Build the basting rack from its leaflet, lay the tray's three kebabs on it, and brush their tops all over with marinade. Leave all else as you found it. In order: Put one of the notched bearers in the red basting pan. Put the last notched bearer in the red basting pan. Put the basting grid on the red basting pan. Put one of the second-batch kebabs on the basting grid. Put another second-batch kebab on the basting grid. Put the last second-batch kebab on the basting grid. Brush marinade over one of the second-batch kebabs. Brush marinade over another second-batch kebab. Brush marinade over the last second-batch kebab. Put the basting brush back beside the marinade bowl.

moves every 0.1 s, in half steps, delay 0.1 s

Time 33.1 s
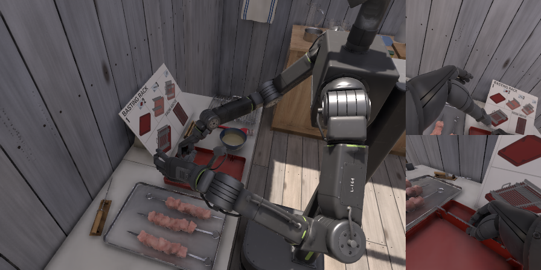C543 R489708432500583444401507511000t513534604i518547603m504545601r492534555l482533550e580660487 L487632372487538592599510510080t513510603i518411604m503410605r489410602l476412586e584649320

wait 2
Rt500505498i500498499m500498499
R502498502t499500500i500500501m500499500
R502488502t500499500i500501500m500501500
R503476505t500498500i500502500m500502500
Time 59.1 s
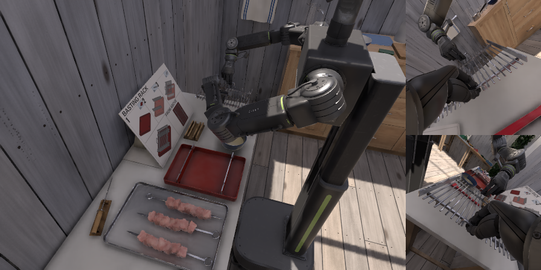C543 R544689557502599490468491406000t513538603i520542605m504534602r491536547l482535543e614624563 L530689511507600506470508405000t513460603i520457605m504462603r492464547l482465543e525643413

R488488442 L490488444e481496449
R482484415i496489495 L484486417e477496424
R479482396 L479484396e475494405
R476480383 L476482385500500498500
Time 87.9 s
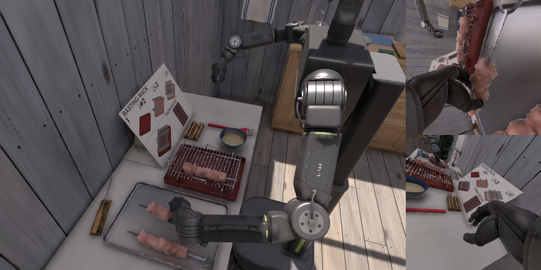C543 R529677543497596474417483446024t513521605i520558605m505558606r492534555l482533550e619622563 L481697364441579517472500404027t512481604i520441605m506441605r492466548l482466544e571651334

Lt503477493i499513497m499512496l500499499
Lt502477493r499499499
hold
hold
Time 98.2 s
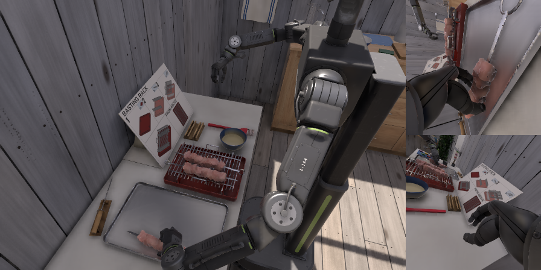C543 R529677542497596474417483446024t513521605i520558605m505558606r492534555l482533550e619621563 L475711344442579520467500406040t513487605i520435606m506434605r492466555l482467550e554646336

Lt500496499i500502499m500501499
Lt501488497i499504499m499503498r500500498l500499498
L502500500t502479494i499507498m499507497l501500498
Lt502478493i499510497m499510497r500500497l501500498
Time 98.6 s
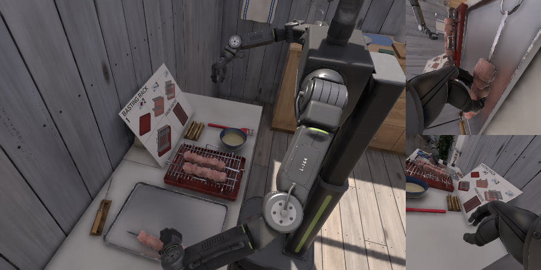C543 R528677542497596474417483446024t513521605i520558605m505558606r492534555l482533550e619621563 L475711344442579520467500406031t513482605i520438605m505437605r492466554l482467549e554646336

Lt502478494i499513497m500512497l501500498
L502494500t501479494r500500498
L502486500r500500498l500500498
L502472500r500500498l500500498
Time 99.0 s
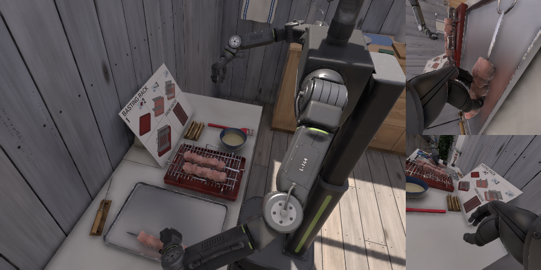C543 R528677542497596474417483446024t513521605i520558605m505558606r492534555l482533550e619621563 L475711344442579520467500406029t513480604i521439605m505439605r492466552l483467547e554646336

L502454500
L502440500r500500498l500499498
L504432501
L504436501e516468470
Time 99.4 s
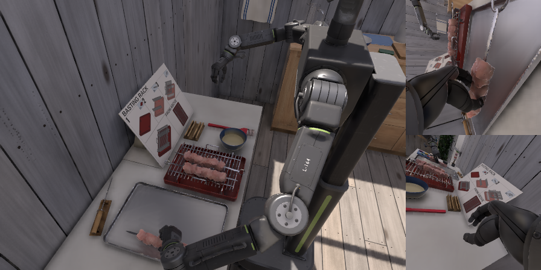C543 R528677542497596474417483446024t513521605i520558605m505558606r492534555l482533550e619621563 L475704344442579520467499406029t513480604i521439605m506439605r492466550l482466545e558643332

L502448500r500499498l500499499e510468473
L502464500e505474480
hold
hold
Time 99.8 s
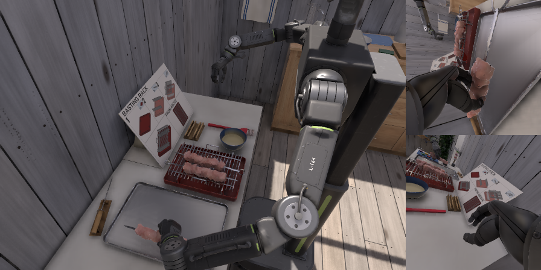C543 R528677542497596474417483446024t513521605i520558605m505558606r492534555l482533550e619621563 L475696344442579520467499406029t513480604i521439605m506439605r492466548l482465543e559639328

hold
Lr500499499l500500499
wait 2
L508496511
L514494526
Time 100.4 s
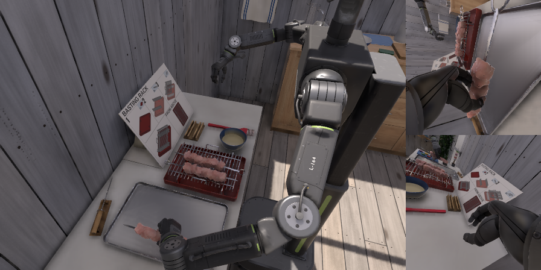C543 R528677542497596474417483446024t513521605i520558605m505558606r492534555l482533550e619621563 L475696344442579520467500406029t513480604i521439605m506439605r492465547l482465542e559639328

L523490550502500502500
L532486571
L541484591502500502500e547494483
L546480600502500502500e545492482
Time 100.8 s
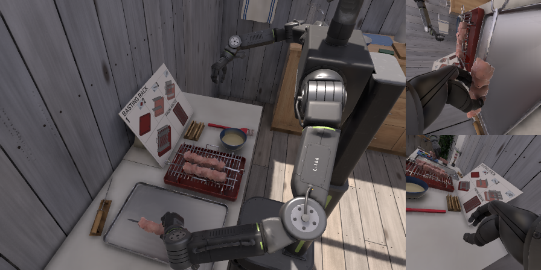C543 R528677542497596474417483446024t513521605i520558605m505558606r492534555l482533550e619621563 L478695352442579520467499406029t513480604i521439605m506439605r492465547l482465542e566638326

L548480604502500502500e543490484
L547480606504500503500e534494489
L547480606504500503500e528492490
L547482608504500503500e519492493
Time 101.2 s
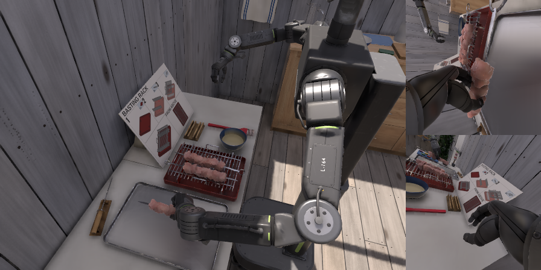C543 R529677542497596474417483446024t513521605i520558605m505558606r492534555l482533550e619621563 L485692368441578520468499405029t513480604i521439605m506439605r492465547l482465542e571637323

L549482606
L549480606501500504500
L549480606
L547480608503500505500
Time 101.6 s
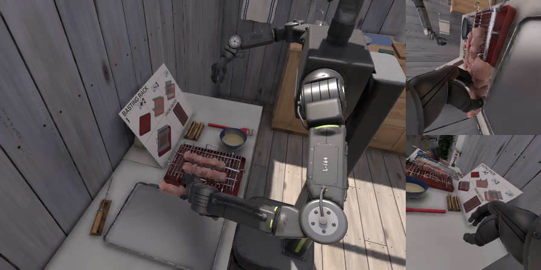C543 R528677542497596474417483446024t513521605i520558605m505558606r492534555l482533550e619621563 L492690385439577520468499405029t513480604i521439605m506439605r492465547l482465542e573635322

L547480608
L547482606
L547482606502500502500
L547480606
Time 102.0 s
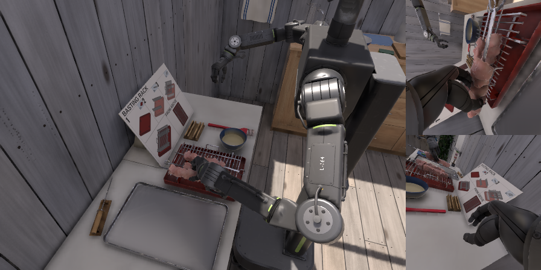C543 R528677543497596474417483446024t513521605i520558605m505558606r492534555l482533550e619621563 L500687402438576520468499405029t513480604i521439605m506439605r492465547l482465542e570637324

L547480606504500503500
L545480606
L545480606503498505500
L546482604e509590580
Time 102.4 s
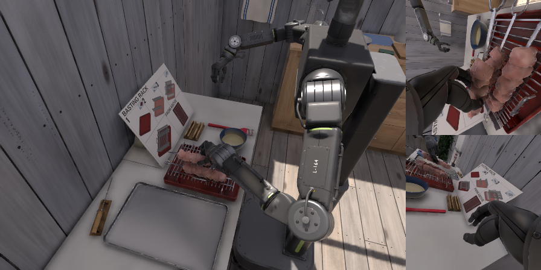C543 R529677543497596474417483446024t513521605i520558605m505558606r492534555l482533550e619621563 L507685419438575520469500405029t513480604i521439605m506439605r492465547l482465542e571649332

L541490595e511582580
L535498580e512568572
L526506556
L517512533
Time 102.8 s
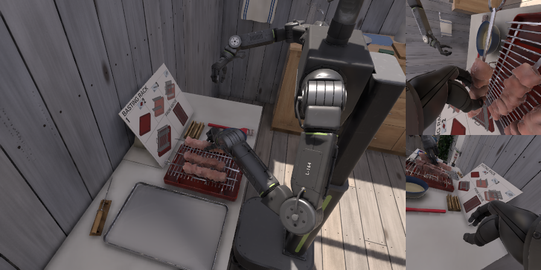C543 R529677543497596474417483446024t513521605i520558605m505558606r492534555l482533550e619621563 L513684434436574520470500405029t513480604i521439605m506439605r492465547l482465542e573661344

hold
L505506505
hold
hold
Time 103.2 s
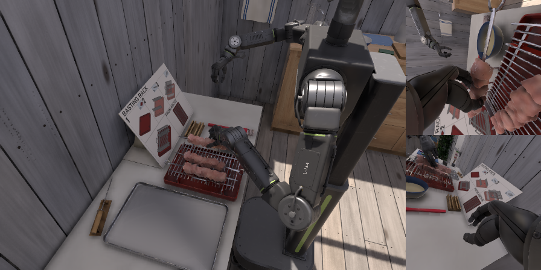C543 R529677543497596474417483446024t513521605i520558605m505558606r492534555l482533550e619621563 L514685437436574520469500405029t513480604i521439605m506439605r492465547l482465542e573662346

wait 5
L501498496
hold
hold
hold
L505504497502500502500
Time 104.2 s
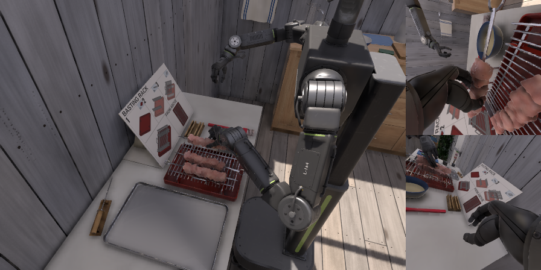C543 R529677543497596473417483446024t513521605i520558605m505558606r492534555l482533550e619621563 L514685437436574521469500405029t513480604i521439605m506439605r492465547l482465542e573662345

L505512497501500504500
L507524495501500506500
L507534495501500506500
L507542495
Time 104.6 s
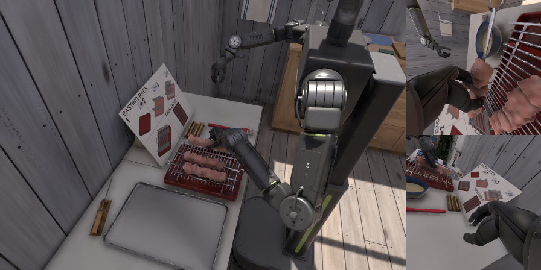C543 R529677543497596473417483446024t513521605i520558605m505558606r492534555l482533550e619621563 L514688437435573521469500405029t513480604i521439605m506439605r492465547l482465542e575662345

L507544497501500504500
L505544497
L504542499
L503534496
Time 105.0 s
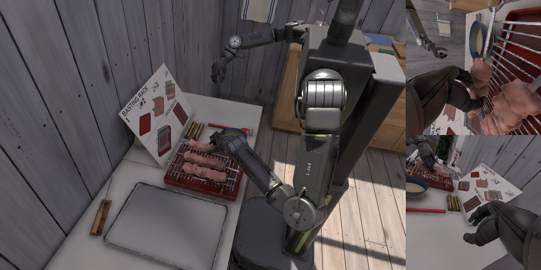C543 R529677543497596473417483446024t513521605i520558605m505558606r492534555l482533550e619621563 L515695437433571521469500405029t513480604i521439605m506439605r492465547l482465542e577662345

L502524498
hold
hold
hold
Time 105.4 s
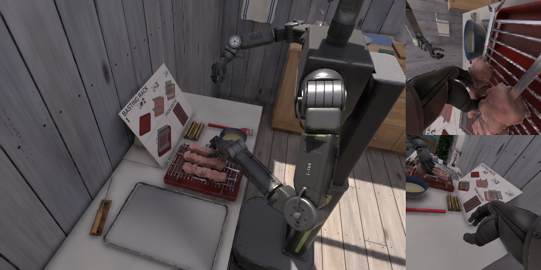C543 R529677543497596473417483446024t513521605i520558605m505558606r492534555l482533550e619621563 L515699437433571521469500405029t513480604i521439605m506439605r492465547l482465542e578662345

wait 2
Rt500496500i500505501m500502500r500500501
Rt499487501i500515502m500510501r500498510l501498505
Rt500477500i499523501m499521501r498510535l500499521
Rt500474499i498522499m498525500r496534545l497519538
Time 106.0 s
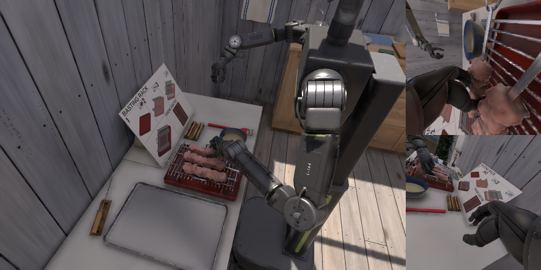C543 R529677543497596473417483446034t513516605i520564606m505561606r492533558l483532551e619621563 L515699437433571521469500405029t513480604i521439605m506439605r492465547l482465542e578662345

Rt500481497i498516497m498521498r497555532l492548532
Rt500490498r499546511l493553512
Rm500505499r502521500l496534497
Ri500503499r501509498l500514495
